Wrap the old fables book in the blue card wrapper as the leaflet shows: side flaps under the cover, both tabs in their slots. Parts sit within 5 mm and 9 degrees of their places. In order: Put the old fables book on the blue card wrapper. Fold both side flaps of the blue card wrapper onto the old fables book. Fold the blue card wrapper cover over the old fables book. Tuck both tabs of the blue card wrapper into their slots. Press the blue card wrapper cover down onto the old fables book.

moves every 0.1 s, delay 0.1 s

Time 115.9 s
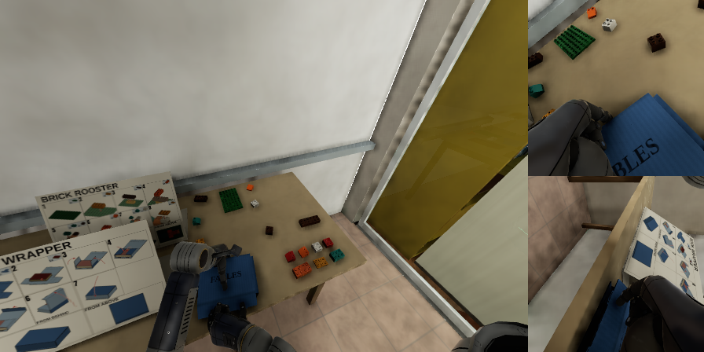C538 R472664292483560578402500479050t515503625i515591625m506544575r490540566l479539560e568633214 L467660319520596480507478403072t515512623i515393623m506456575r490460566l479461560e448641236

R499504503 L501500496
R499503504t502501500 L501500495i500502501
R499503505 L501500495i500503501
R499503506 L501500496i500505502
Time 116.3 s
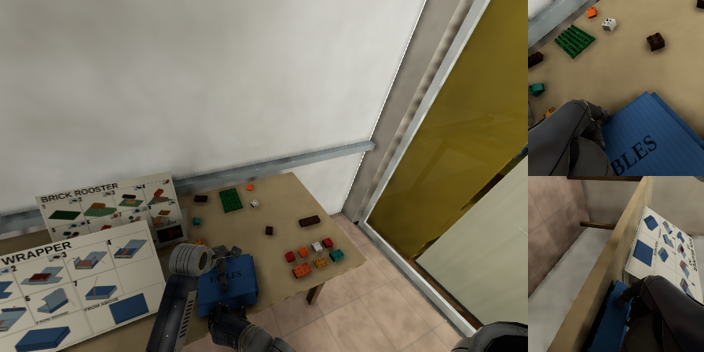C538 R472665293483559579402499479050t516502624i515591625m506544575r490540566l479539560e568633215 L468660318520596480508478403074t515512623i515390622m506456575r490460566l479461560e448641234

L501500497i500507503
Li500509503
Rt502502500 Li500510504
Li501511504
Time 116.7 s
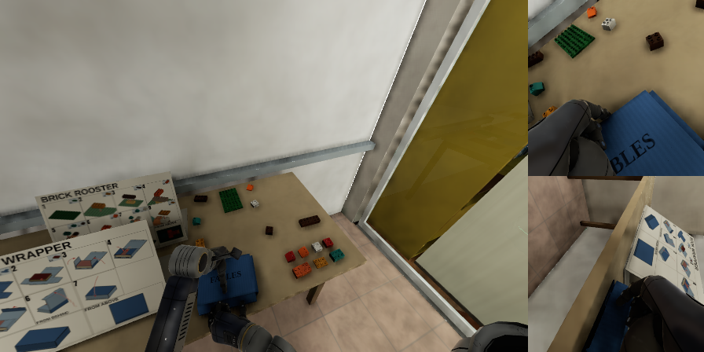C538 R472666293483559579402499479050t516502624i515591625m506544575r490540566l479539560e568634215 L468660317520596480508478403075t515512623i515389622m506456575r490460566l479461560e448641234

Li501512504
R500500505499500500500 L500500498500500500500i501513505
R499500506499499499500 L500500497500499500500i500513504
R499500507499499500500 L501501497500499501500i500514504
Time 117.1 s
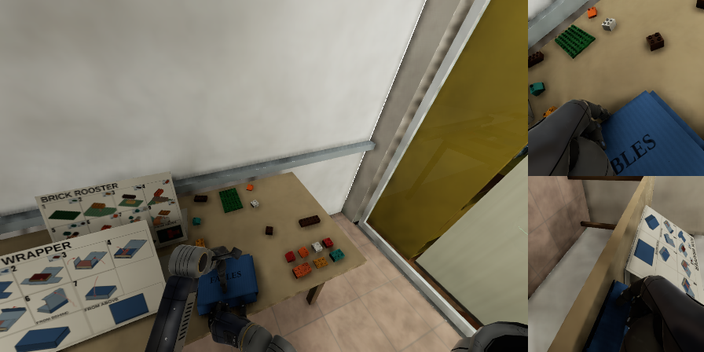C538 R472666293483560579402500479050t517503624i516591625m506544575r490540566l479539560e568634216 L468660318520596480508478403074t515512623i515390622m506456575r490460566l479461560e448641234

R499501508 L501502497499500502500i500515505
R499501508t500502500i498499500 L501503497499501502500i500516505
R499502508 L501504498499501502500
R499503508i498499501 L501507497i501518506
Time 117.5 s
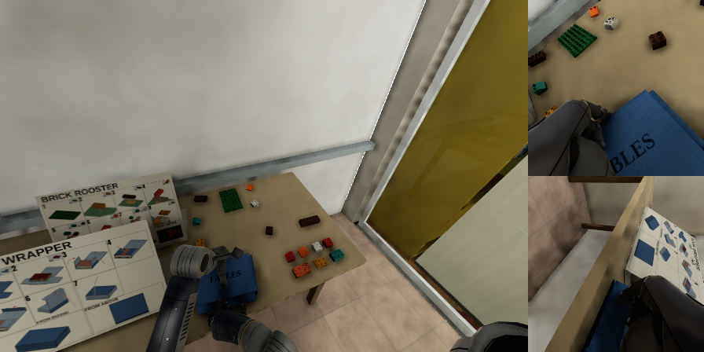C538 R471666294483561578402500478050t517502624i516591625m506544575r490540566l479539560e568635218 L467661318518597481510479403074t515512623i515390622m506456575r490460566l479461560e448641235

R500505508t500503501 L501508497498500502500i501519506
R500506508 L501509496498500503500i501519506
R499508508 L501510496497501502500i501520506
R499508509 L500511496496501502500
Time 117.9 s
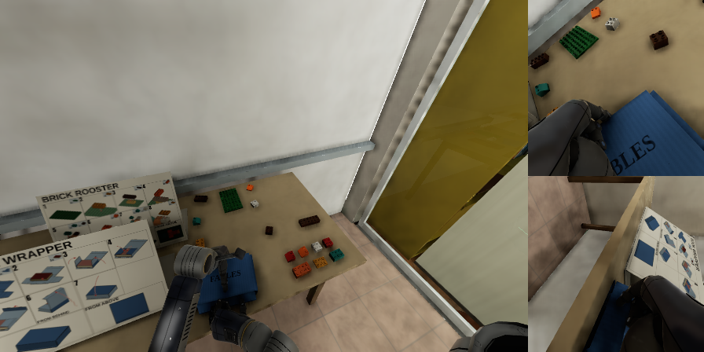C538 R471666294482560578402499478050t515502624i514591626m506544575r490540566l479539560e568635218 L467661319515597483511481402073t515512623i515392623m506456575r490460566l479461560e447641235

R500508509 L500512496i501520505
R500508507i501500499 L500513495495501502500
R500508506t503504500 L500514495494501503500i500519505
R501507504t505504501 L501515494
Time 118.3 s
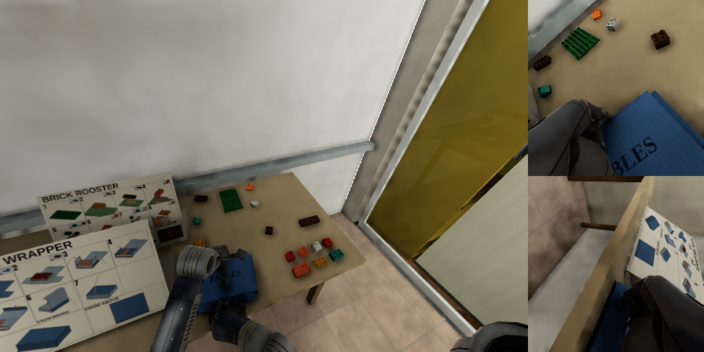C538 R471667294483560578402500479050t513502624i514590625m506544575r490540566l479539560e568634217 L467662320512598484511483402072t515512623i516395624m506456575r490460566l479461560e447641235

R501506503t506504501i501500500 L501513493494501502500
R499504502 Li501515503
L500512493
R499502503i501499500 Lt500498501i501513504
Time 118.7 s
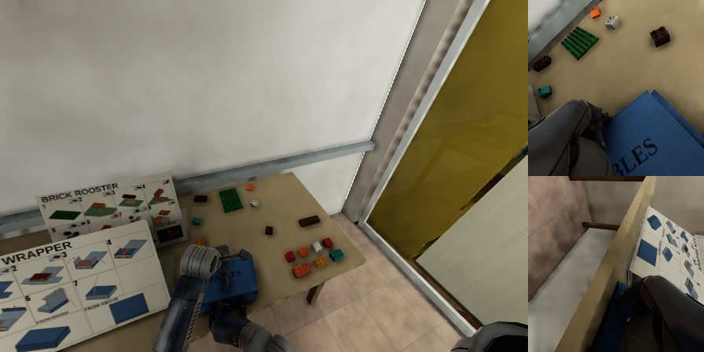C538 R472668293483560578402500479049t517504625i515591625m506544575r490540566l479539560e568634216 L467662320510598483511482402072t515514622i515398625m506456575r490460566l479461560e447641235

Rt500502500 Lt500497501
Rt500501500i501498501 L500511493t500496501i501508502
Rt499501500 L500505494i501508502
R499502504i500498501 L500500494i500508502
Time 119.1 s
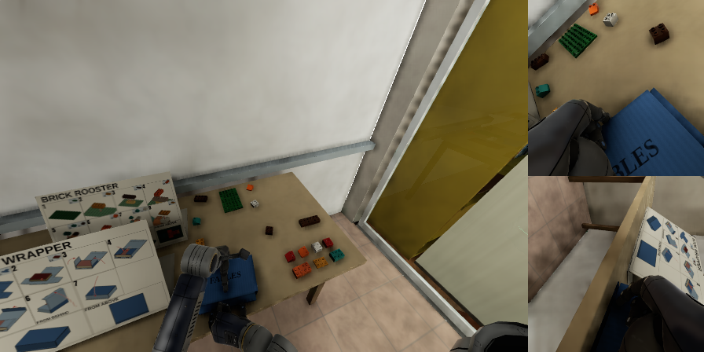C538 R472668293482560578402499478048t519504625i515591625m506544575r490540566l479539560e568634216 L467663320510598481511480403072t516514622i515399625m506456575r490460566l479461560e448641236

R498501505 L500497494t499496501i500509502
R498500506t499501500 L500495495
R499499507 L500496496t499500501i500510503
R499499507t498500500i499499500 L501498496t500502500
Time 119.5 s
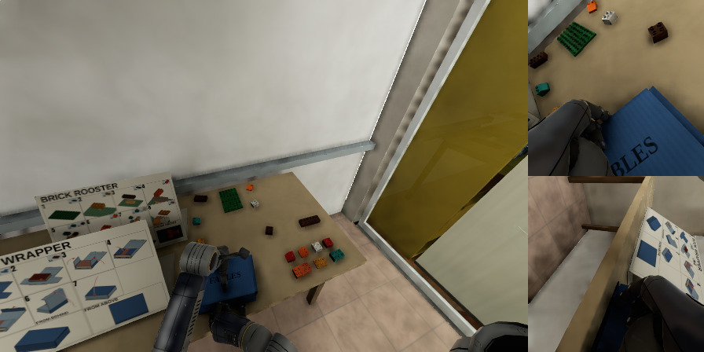C538 R471668294482561577402499478048t518504625i516591626m506544575r490540566l479539560e568634217 L467661318510597479511478403069t515510623i516396624m506456575r490460566l479461560e448641236

R499498507 Li500510503
R499497508 L501500495
R499497509
R499498509t496500499i497499499 Li499509503
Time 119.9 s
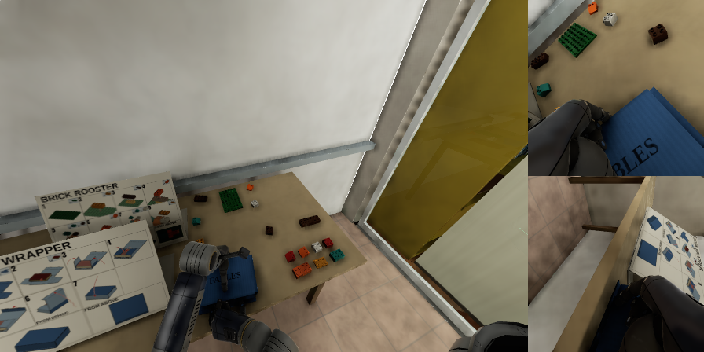C538 R471668295482561577403500478049t520504625i517590626m506544575r490540566l479539560e568635218 L467661318510597479511478403071t515512623i516395624m506456575r490460566l479461560e449641236

L500502496
Rt495499500 L500502496499500500500
Rt495499500i497498500 Li500511503
Rt494499500i496498500
L501503495
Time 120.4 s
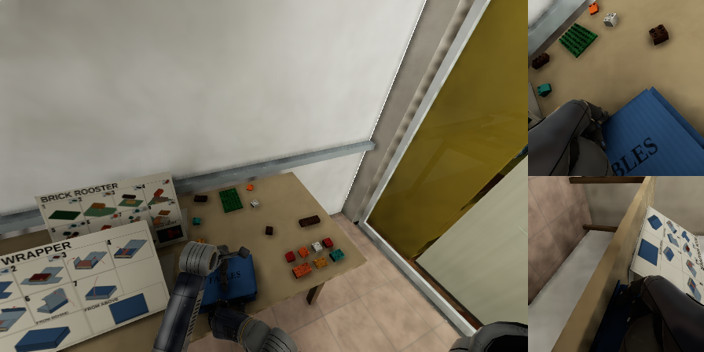C538 R471668295482561577403500478049t519503624i516591625m506544575r490540566l479539560e568635219 L467660319510597480511479403072t515512623i515394623m506456575r490460566l479461560e449641236

R500498508 L501505494i500511503
R500499508 L501507494
R500499508 L501508494i500512504
R500500507t495500500 L501508494
